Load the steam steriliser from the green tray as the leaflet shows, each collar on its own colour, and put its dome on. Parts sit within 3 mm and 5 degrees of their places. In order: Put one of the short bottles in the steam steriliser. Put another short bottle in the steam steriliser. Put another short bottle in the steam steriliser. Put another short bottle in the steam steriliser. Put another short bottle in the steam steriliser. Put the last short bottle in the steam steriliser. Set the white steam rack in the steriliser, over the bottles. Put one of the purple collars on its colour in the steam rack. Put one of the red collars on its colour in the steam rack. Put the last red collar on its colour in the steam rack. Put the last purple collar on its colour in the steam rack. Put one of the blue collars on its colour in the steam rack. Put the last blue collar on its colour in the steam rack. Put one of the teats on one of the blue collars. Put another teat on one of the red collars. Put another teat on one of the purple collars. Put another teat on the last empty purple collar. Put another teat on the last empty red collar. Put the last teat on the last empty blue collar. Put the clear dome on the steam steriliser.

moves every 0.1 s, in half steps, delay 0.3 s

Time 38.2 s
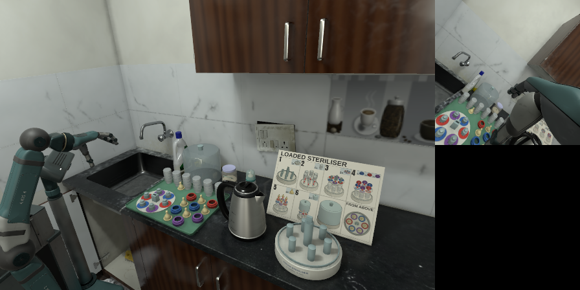C522 R388590470526588540555452568096t515488623i521606624m504606625e339639397

hold
B503500499
B512500496
B524500492
B537500488
B547499484
B555499481
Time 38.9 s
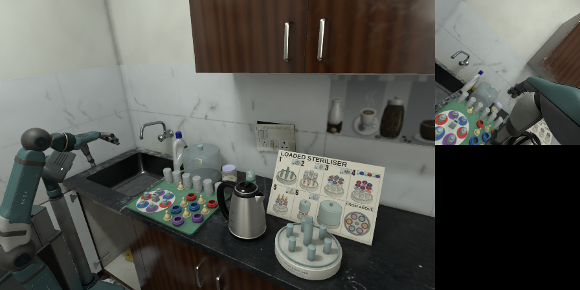C522 R393590468527588540556452568096t515488623i521606624m504606625e343639396

B561499480
B566499480
B568499478
B567499478
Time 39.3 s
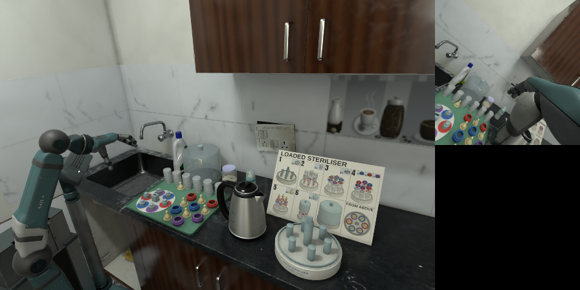C522 R416590458529588538559452565096t515488623i521606624m504606625e363639388

B564499478
B558499480
B550499483
B540499487
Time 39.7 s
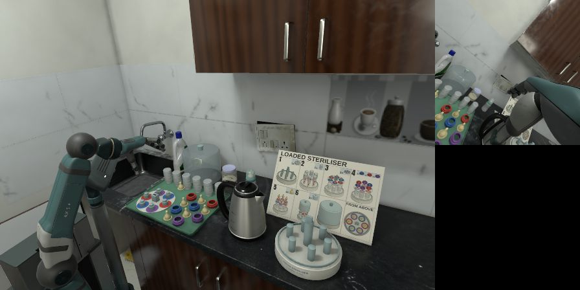C522 R449590442531588536564452560096t515488623i521606624m504606625e388639378

B530499491
B518500496
B507500501
B500500508
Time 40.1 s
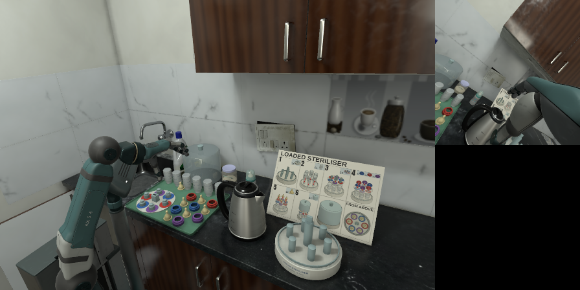C522 R464590433533588535566452558096t515488623i521606624m504606625e403639370

B499500518
B499500530
B500500541
B500500551
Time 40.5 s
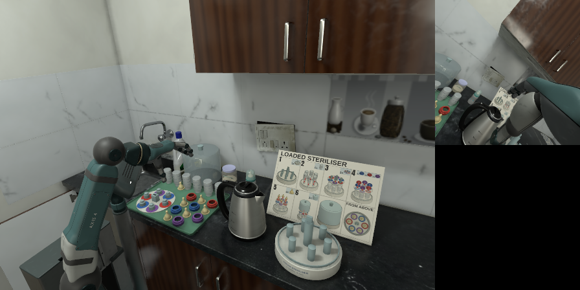C522 R464590434532588536565452559096t515488623i521606624m504606625e405639369

R500500500 B500500560
B500500567
B500500573
R500500500 B500500577
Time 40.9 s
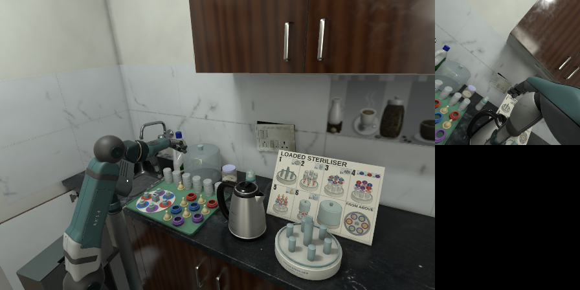C522 R455590443525588541554452569096t515488623i521606624m504606625e407639369

B500500580
B500500582
B500500582
B500500581
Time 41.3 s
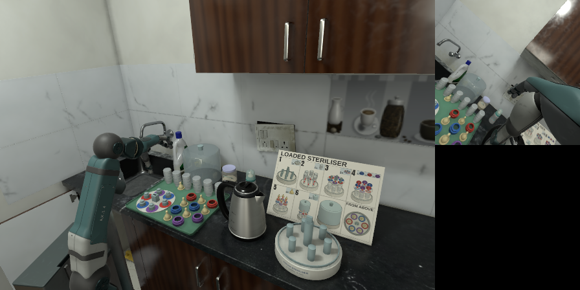C522 R443590452517588545539452579096t515488623i521606624m504606625e411639371

B500500578
B500500573
B500500566
B500500559
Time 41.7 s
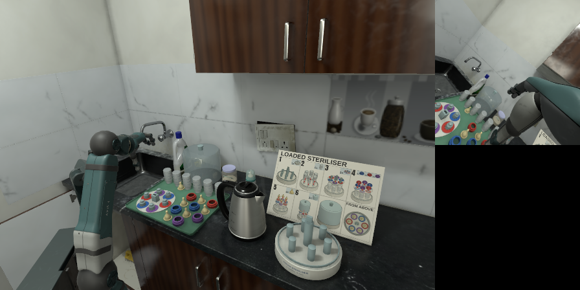C522 R427590460506588548520452586096t515488623i521606624m504606625e415639373

B500500550
B500500541
B500500530
B500500519
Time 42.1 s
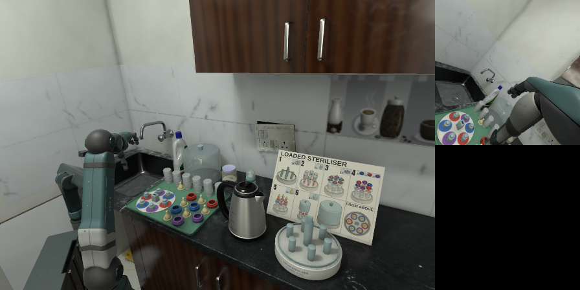C522 R414590463497588548504452588096t515488623i521606624m504606625e417639375

hold
hold
hold
R500498500 B500500500
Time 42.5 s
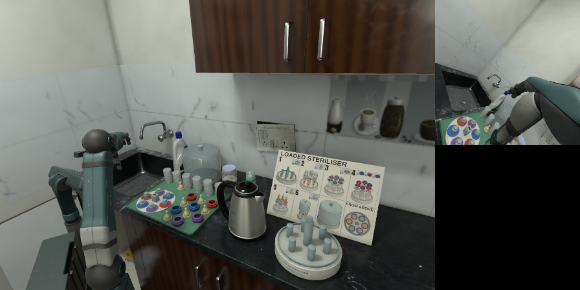C522 R409590464494588548499452588096t515488623i521606624m504606625e418639376

R500492500e500492500
R500484500e501484498
R500476500e501474498
R500468500e501468498
R500460500e500460500
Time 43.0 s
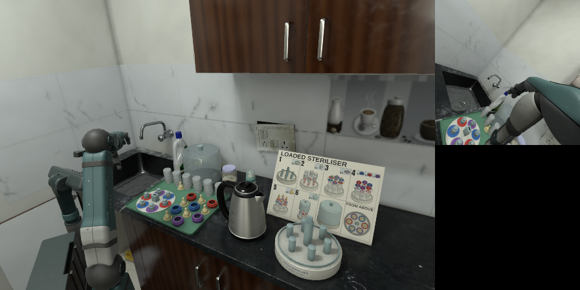C522 R409589464494588548499452588096t515488623i521606624m504606625e418638377

R500454500e501456504
R500448500e499454516
R500448500e499456515
R500456500e501456504
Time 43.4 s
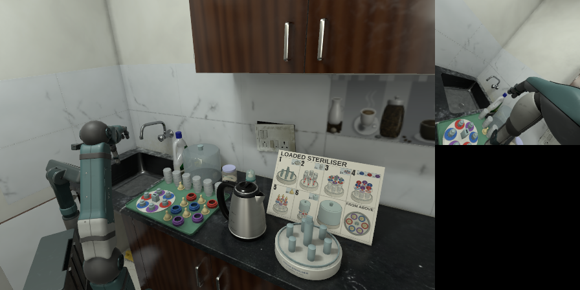C522 R409580464495588548499452588096t515488623i521606624m504606625e418630377

R501458498e501458496
R500458500e501458498
R500456500e500458500
R500456500e499456502
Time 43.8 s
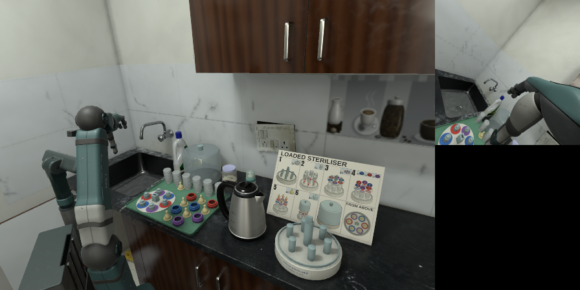C522 R409571464495588548499452588096t515488623i521606624m504606625e418621379

R500458500e501458498
R500458500e500458500
R500458500e500458500
R500458500e501458498
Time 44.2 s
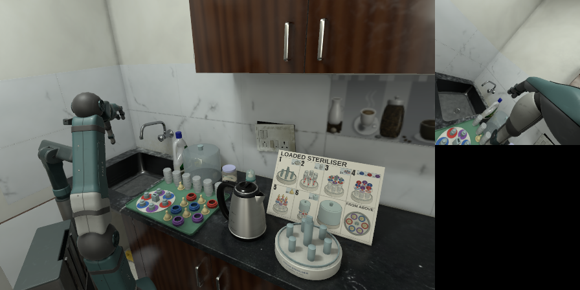C522 R409562464495588548499452588096t515488623i521606624m504606625e418611379

R500456500e500456500
R500456500e501456498
R500456500e500456500
R500458500e501458498
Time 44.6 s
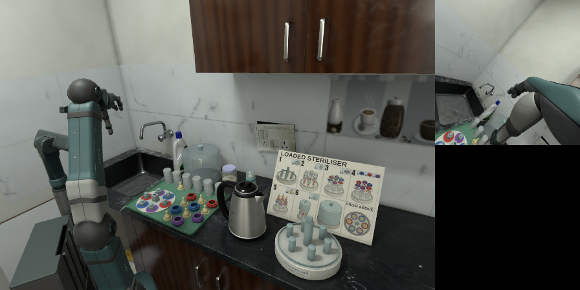C522 R409553464495588548499452588096t515488623i521606624m504606625e418602379

R500456500e499458502
R500458500e501458498
R500458500e501458498
R500458500e500458500
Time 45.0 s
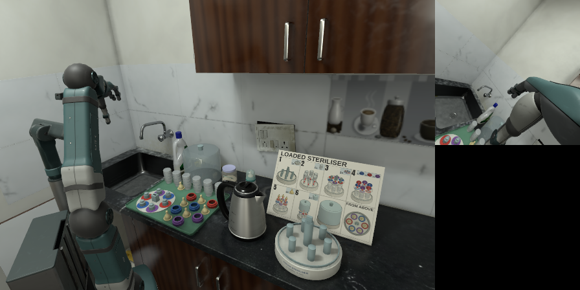C522 R409544464495588548499452588096t515488623i521606624m504606625e418593379

R500460500e501458498
R500458500e500458500
R501456498e500458500
R500458500e500458500
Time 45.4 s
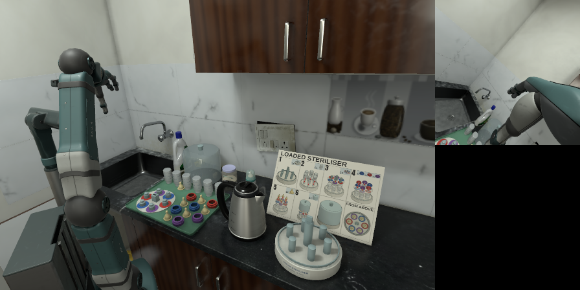C522 R409535464495588548499452588096t515488623i521606624m504606625e418585379

R500460500e501458498
R500458500e501458498
R500458500e501458498
R500458500e501458498
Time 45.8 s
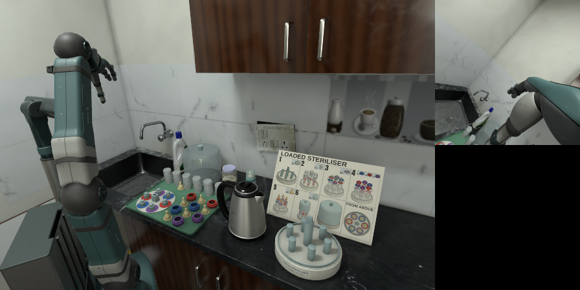C522 R409526464495588548499452588096t515488623i521606624m504606625e418576379

R500464500e501460490
R500470500e500462479
R501478498e501472485
R501486498e499486496
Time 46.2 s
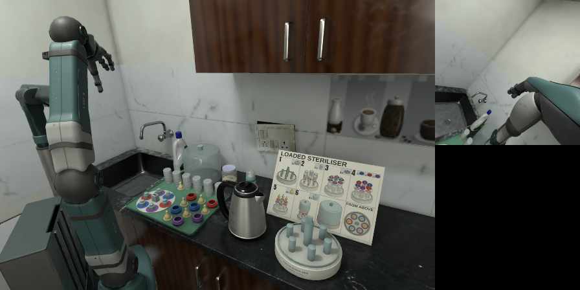C522 R409517464495588548499452588096t515488623i521606624m504606625e418567378

R500496500
hold
hold
hold
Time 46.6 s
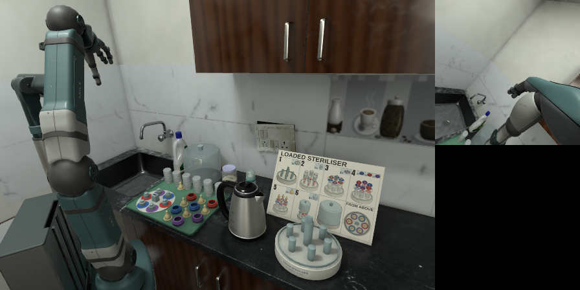C522 R409514464495588548499452588096t515488623i521606624m504606625e418563376

R500498500
R500496500
R500490500e499490502
R500482500e501480498
R500472500e501470498
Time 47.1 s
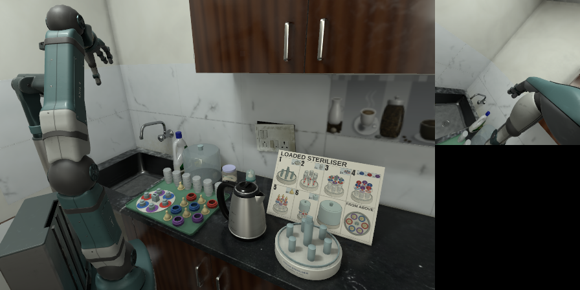C522 R409514464495588548499452588096t515488623i521606624m504606625e418563376

R500464500e501464498
R500458500e500458500
R500452500e499454508
R500444500e500454521
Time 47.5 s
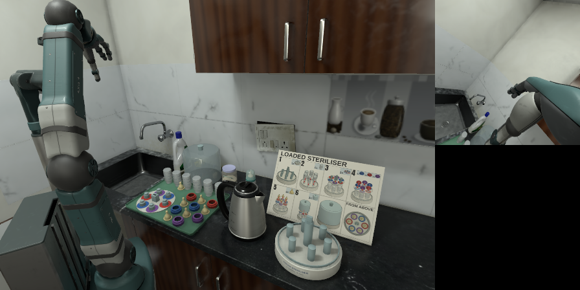C522 R409509464495588548499452588096t515488623i521606624m504606625e418557377

R500448500e500454513
R500454500e499456504
R501456498e500458500
R500456500e499458502
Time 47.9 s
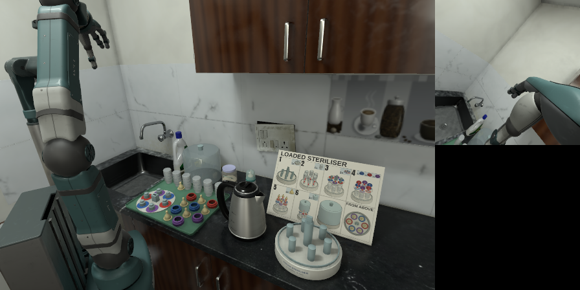C522 R409499464495588548499452588096t515488623i521606624m504606625e418548379

R499460502e501458496
R500458500e501458498
R501458498e501458498
R500456500e499458502
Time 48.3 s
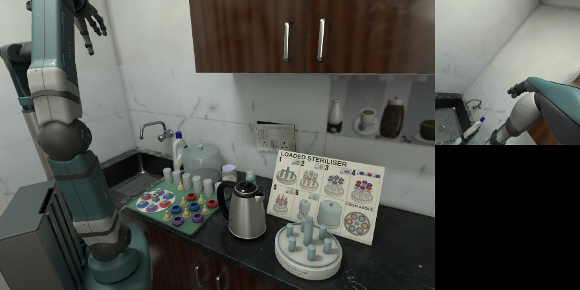C522 R409490464495588548499452588096t515488623i521606624m504606625e418539379

R500458500e500458500
R500460500e501458498
R500460500e499458496
R500456500e500456500
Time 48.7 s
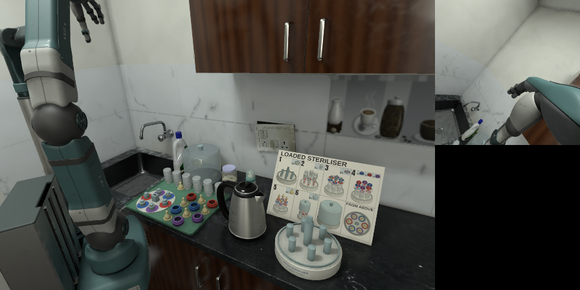C522 R409481464495588548499452588096t515488623i521606624m504606625e418530379

R500454500e499456504
R500456500e499458502
R500460500e501458496
R500458500e501458498
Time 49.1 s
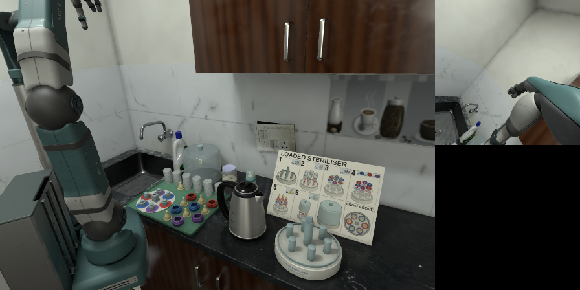C522 R409472464495588548499452588096t515488623i521606624m504606625e418521379

R501456498e499456502
R500458500e501458498
R500456500e500456500
R500458500e501456498
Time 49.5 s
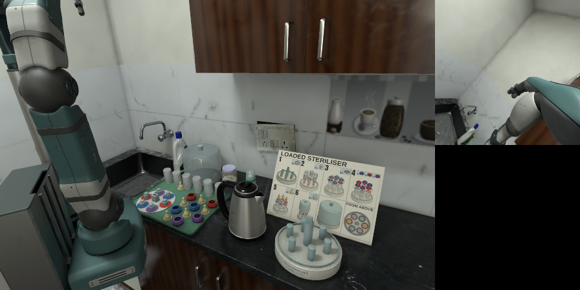C522 R409462464495588548499452588096t515488623i521606624m504606625e418512379

R500458500e500458500
R500458500e500458500
R500458500e501458498
R500458500e501458498
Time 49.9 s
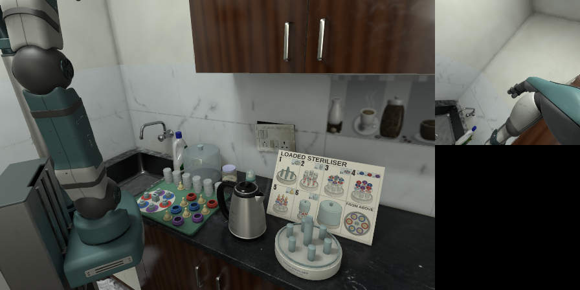C522 R409453464495588548499452588096t515488623i521606624m504606625e418503379

R501458498e501458498
R501460498e499458496
R500466500e501460485
R500474500e501466484
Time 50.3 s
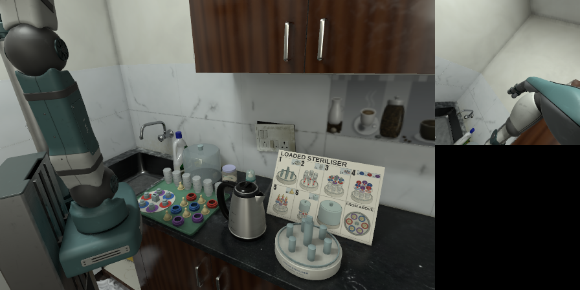C522 R409445464495588548499452588096t515488623i521606624m504606625e418494379

R501482498e501478490
R500490500e501490498
hold
hold
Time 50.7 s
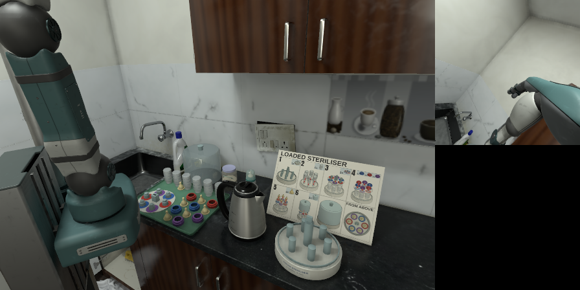C522 R409438464495588548499452588096t515488623i521606624m504606625e418487376

hold
hold
hold
Ri501500500
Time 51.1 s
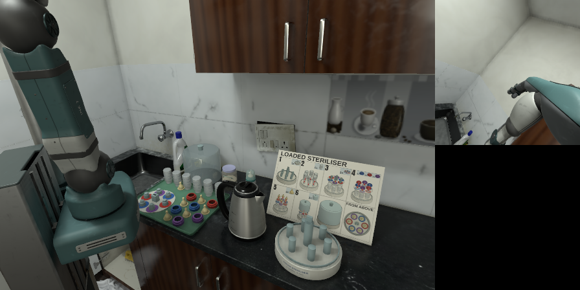C522 R409438464495588548499452588096t515488623i522605624m504606625e418487376

Ri502500500m501500500
Ri502500500m502500500
Rm502500500
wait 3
R500500513t500502501i501497501m500498500
R500502527t500511501i501485501m500488500
R500512551t500512501
R503526568498502499500t500512501i500489500m500488500
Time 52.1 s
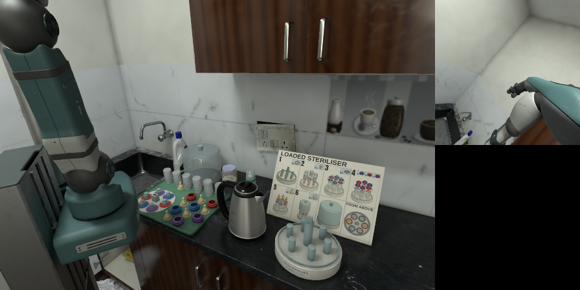C522 R409438464495588548499452588096t515488623i524605624m506606625e418487377

R506546578498504499500t500508501i500490500m500488500
R510566579498504499500t500504499i500495500m500489500
R511580571498504499500t500503498i500496500m500495500
R512586565498504499500t500507499i500498500m500497500
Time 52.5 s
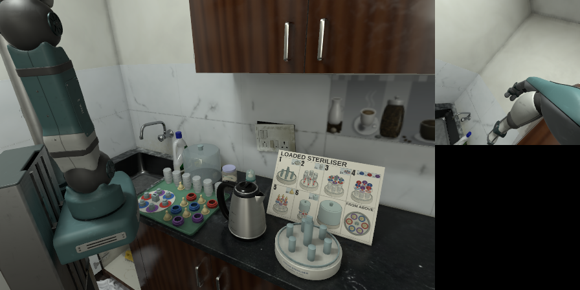C522 R410445480496588546500454589069t515503626i524586626m506588625e418486380

R514590561496504501500t500502500i500496500m500497500
R514594561496504501500t501516499i499489499m500489498
R515596557494504500500t500505500i500498500m500497500
R515596551494504498500t501517498i499494499m500494499
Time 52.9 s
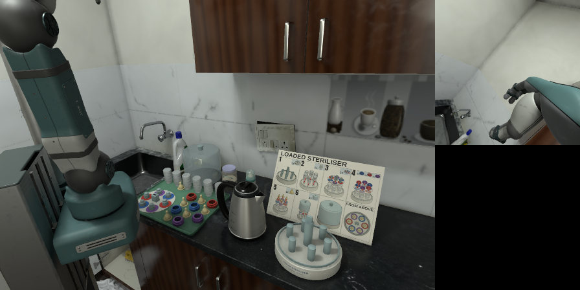C522 R412461492497590544503456590060t515508625i524583626m506584625e417487377

R514596549494502498500t499495500i500506500m500505501
R514598547494502500500
R514600547494504500500
R514600547492502499500t500496500
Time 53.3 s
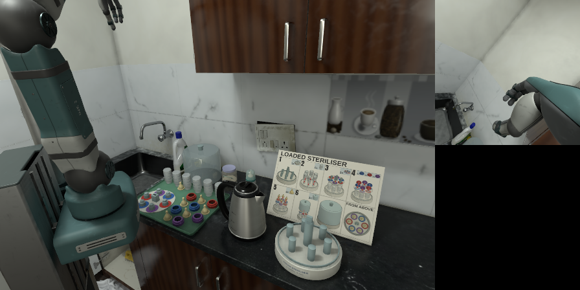C522 R415481503498591540504460591042t516520624i523577625m506578625e417487377

R514598547492502499500
R515600545492502499500
R513602544492502499500
R514602542492502499500
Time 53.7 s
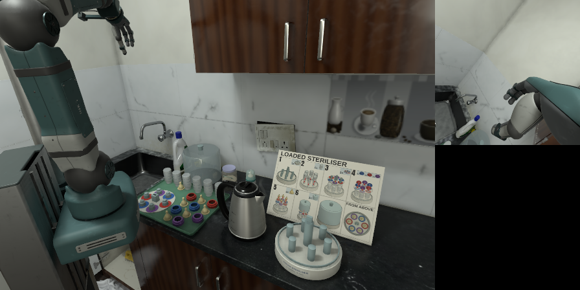C522 R418505514499594534506466594056t515511624i524583625m506582625e417486382

R514600542490502499500
R514602540490502499500
R514602540492502499500
R512602540491502501500
